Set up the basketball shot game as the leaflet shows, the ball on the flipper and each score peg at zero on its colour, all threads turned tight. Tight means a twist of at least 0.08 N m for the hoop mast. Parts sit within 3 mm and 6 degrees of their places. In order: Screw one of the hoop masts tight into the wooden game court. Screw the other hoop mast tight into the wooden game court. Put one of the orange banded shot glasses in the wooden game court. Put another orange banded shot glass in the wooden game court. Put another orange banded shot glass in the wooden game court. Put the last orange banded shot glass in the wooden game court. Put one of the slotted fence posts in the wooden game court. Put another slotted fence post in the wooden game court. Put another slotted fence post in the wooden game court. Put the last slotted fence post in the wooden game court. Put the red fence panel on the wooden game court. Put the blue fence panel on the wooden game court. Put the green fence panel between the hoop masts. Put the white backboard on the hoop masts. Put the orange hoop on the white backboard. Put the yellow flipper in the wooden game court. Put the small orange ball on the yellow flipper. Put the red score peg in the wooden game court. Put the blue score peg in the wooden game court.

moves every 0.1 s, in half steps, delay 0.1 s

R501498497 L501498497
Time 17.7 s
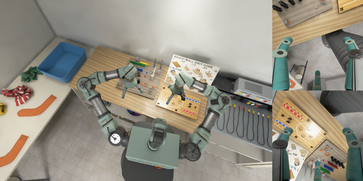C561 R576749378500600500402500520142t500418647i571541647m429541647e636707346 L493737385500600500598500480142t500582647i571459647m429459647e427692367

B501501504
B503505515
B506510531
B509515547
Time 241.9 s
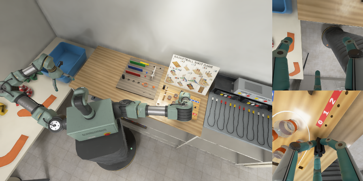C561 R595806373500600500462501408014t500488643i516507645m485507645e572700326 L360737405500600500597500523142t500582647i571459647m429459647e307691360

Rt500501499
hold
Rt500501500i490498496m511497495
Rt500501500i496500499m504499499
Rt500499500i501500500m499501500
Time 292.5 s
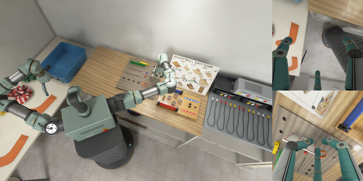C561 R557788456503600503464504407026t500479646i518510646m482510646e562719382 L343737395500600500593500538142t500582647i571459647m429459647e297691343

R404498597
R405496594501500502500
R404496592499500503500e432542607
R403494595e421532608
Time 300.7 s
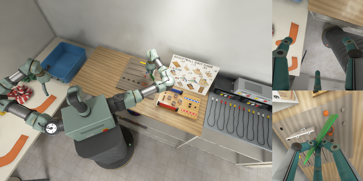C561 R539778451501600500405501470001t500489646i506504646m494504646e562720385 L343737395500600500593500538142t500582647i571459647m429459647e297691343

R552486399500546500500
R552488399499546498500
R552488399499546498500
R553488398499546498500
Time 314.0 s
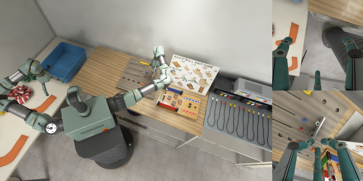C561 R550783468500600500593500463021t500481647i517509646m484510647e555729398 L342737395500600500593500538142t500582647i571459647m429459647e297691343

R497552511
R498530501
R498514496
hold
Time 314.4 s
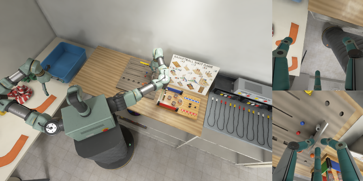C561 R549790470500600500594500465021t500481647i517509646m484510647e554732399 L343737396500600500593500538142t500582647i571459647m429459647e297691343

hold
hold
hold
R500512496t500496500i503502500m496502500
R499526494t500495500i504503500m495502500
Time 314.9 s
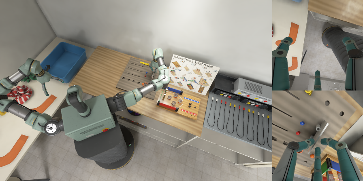C561 R549790470500600500594500465021t500481647i517509646m484510647e554732399 L342737395500600500593500538142t500582647i571459647m429459647e297691343

R499546494
R497554495
R498556496m499501500
R498546496
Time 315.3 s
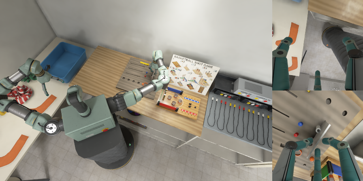C561 R549797470500600500594500465031t500477647i520512646m480511647e554734399 L343737395500600500593500538142t500582647i571459647m429459647e297691343

R500528496
hold
hold
R498498496
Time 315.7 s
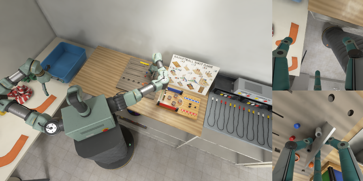C561 R549803470500600500594500465031t500476647i520512646m479512647e554736399 L343737395500600500593500538142t500582647i571459647m429459647e297691343

hold
Rt500505500i497498500m504498500
Rt500506500i496498500m505497500
Ri496498500
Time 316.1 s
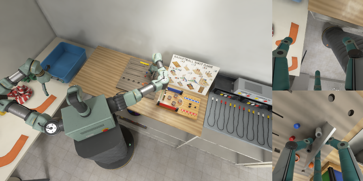C561 R549804470500600500594500465028t500479647i519511646m481511647e554736400 L343737395500600500593500538142t500582647i571459647m429459647e297691343

Rt500506500i496498500m505497500
Rt500506500i496498500m505497500
Ri496498500m505497500
Rt500506500i496497500m505497500
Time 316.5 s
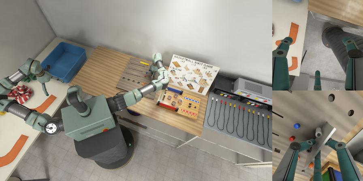C561 R549804470500600500594500465015t500486647i515509646m486508647e554736400 L343737395500600500593500538142t500582647i571459647m429459647e297691343

Rt500506500i496497500m505497500
Rt500501499i496497500m505497499
Ri500499500m506496499
Rm506495499
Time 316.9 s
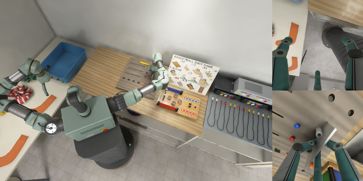C561 R549804470500600500594500465009t500488648i512507647m490507648e554736400 L342737395500600500593500538142t500582647i571459647m429459647e297691343

Rm506496499
Rt500507497i493496497m505496496
Rt500512495i486493493m510493492
Rt500516492i482490489m514490488
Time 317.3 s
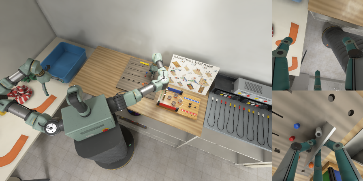C561 R549804470500600500594500465003t500488647i508505646m495505646e554736400 L343737395500600500593500538142t500582647i571459647m429459647e297691343

R498494496i487491492
R500492496m513489490
R500486496t500513493i490491492
R500478496m512489490
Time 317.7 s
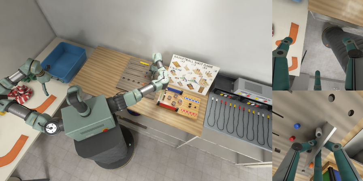C561 R549803470500600500594500465002t500489646i507505645m495505646e554736400 L343737395500600500593500538142t500582647i571459647m429459647e297691343

R498470496
R498468496
R498474496
Ri490491493m511488491
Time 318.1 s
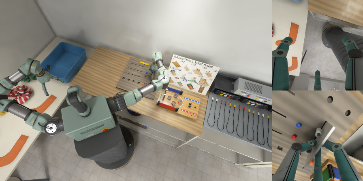C561 R549799470500600500594500465001t500489646i507505645m495505646e554734399 L343737395500600500593500538142t500582647i571459647m429459647e297691343

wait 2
Ri491490493m511487491
R500494496
R498478496
R500458496
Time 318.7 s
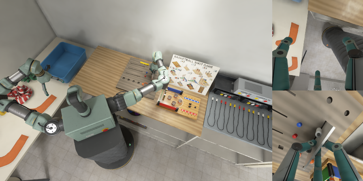C561 R549798470500600500594500465001t500489646i507504645m495504646e554734399 L343737395500600500593500538142t500582647i571459647m429459647e297691343

R499426494
R503402487
R508384471t500514493i492490494m510487491
R515382450
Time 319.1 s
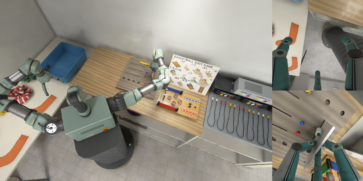C561 R550787469500600500594500465001t500489646i507504645m495504646e555729398 L343737395500600500593500538142t500582647i571459647m429459647e297691343

R525396422501500502500
R534414399e535408406
R541434382502502504500e533406389
R541448375
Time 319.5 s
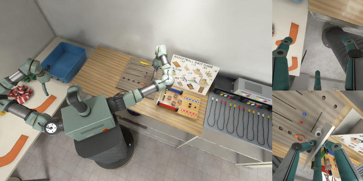C561 R553771459500600501594501465002t500488647i507504645m495504646e560718388 L343737396500600500593500538142t500582647i571459647m429459647e297691343

R542454372502502504500t500515492i493490494m509487491
R542458372500502504500
R543456374e503454384
R543456374499502503500
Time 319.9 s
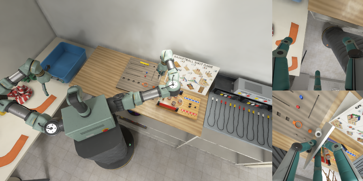C561 R561763439498600502593503464002t500488647i507504645m495504646e564705367 L343737395500600500593500538142t500582647i571459647m429459647e297691343

R541456375501502502500
R541458375501502502500
R538470386i494490495m508487492e483478401
R533486402499502503500
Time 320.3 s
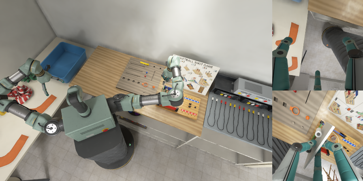C561 R570756415497600503593504463002t500488647i507504645m495504646e562697342 L343737395500600500593500538142t500582647i571459647m429459647e297691344

R521506435
R510520468
R502520490
R501514497
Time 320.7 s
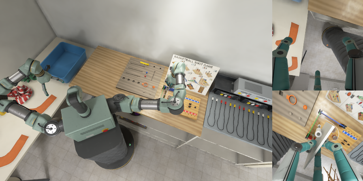C561 R573757405495600502592505462002t500488647i507504645m495504646e561698335 L343737395500600500593500538142t500582647i571459647m429459647e297691344

R499504498
hold
Rt499516491i495489494
hold
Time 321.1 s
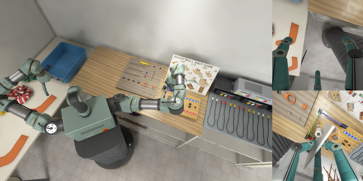C561 R574759405496600502592505462002t500488647i507504645m495504646e561699335 L343737395500600500593500538142t500582647i571459647m429459647e297691344

hold
hold
R498498496503500501500
hold
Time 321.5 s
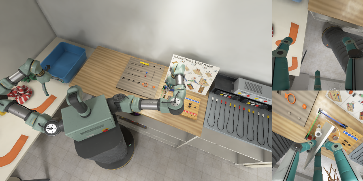C561 R574759405495600502592505462002t500488647i508504645m495504646e562699335 L343737395500600500593500538142t500582647i571459647m429459647e297691344

R499500494
R499502494501500502500
R500506496
R498510496
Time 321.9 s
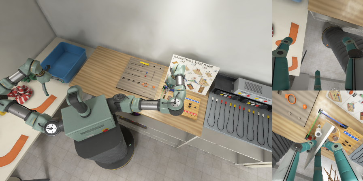C561 R574759405495600503592506462002t500488647i508504645m495504646e561699334 L343737395500600500593500538142t500582647i571459647m429459647e297691344

R499516498
R498516496
R499516498t499516491i496489496
R498512496
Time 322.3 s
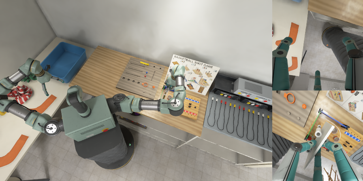C561 R574762405494600503592506462002t500488647i508504645m495504646e562701334 L343737395500600500593500538142t500582647i571459647m429459647e297691344

R498512496
R498508496
hold
hold
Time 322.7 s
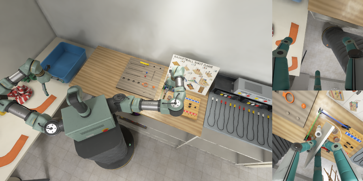C561 R574765405494600503592506462002t500488647i508504646m495504646e562702334 L343737395500600500593500538142t500582647i571459647m429459647e297691344

hold
R499510498
R499522498499500498500e505520502
R498538496e507524505
R498542496498500496500t499517491i495489495m507488493e507526505
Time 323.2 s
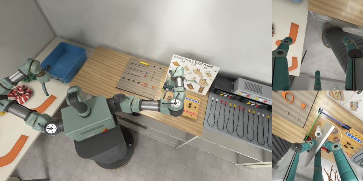C561 R574767405495600503592506462002t500488647i508504646m495504646e563704334 L342737395500600500593500538142t500582647i571459647m429459647e297691344

R498542496498500496500
R498534496
R498522496
R499518498499500498500
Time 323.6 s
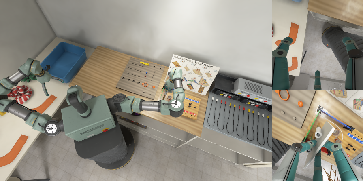C561 R574773405497600502592504462001t500489647i507504645m495504646e563707334 L342737395500600500593500538142t500582647i571459647m429459647e297691344

Rt500514493i487493491m514491490
hold
hold
R501504497497500499500
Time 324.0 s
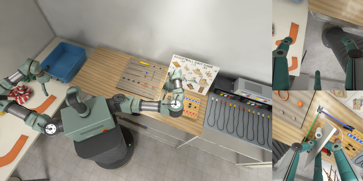C561 R573774405497600503592503462001t500489646i507505645m496505645e564707335 L342737395500600500593500538142t500582647i571459647m429459647e297691344

R500496496498502496500
R500492496497502495500
R500484496
hold
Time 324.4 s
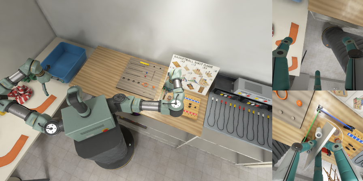C561 R573774405499600501592502461001t500489646i507505645m496505645e563706335 L343737396500600500593500538142t500582647i571459647m429459647e297691344

hold
R498496496
R500502496
R500506496
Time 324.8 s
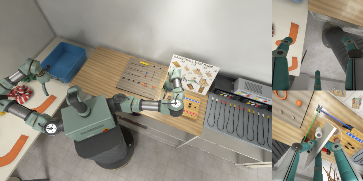C561 R573773405500600501592501461001t500489647i507505645m496505645e563705335 L342737395500600500593500538142t500582647i571459647m429459647e297691343

R500508496
hold
hold
hold
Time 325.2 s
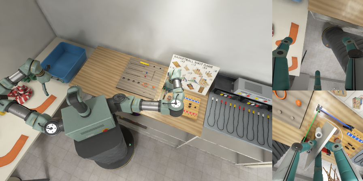C561 R574774405500600501592501461001t500489646i507505645m496505645e563706335 L343737395500600500593500538142t500582647i571459647m429459647e297691344

hold
R498502496497500499500
R498508496
R498512496
R500512496498500501500
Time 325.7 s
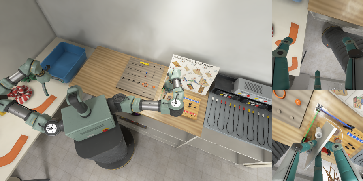C561 R573775405500600500592500461001t500489646i507505645m496505645e564706335 L343737395500600500593500538142t500582647i571459647m429459647e297691344

R500508496
hold
hold
Rt500510495i490494494m510492493
Rt500503498i497498498m503497498
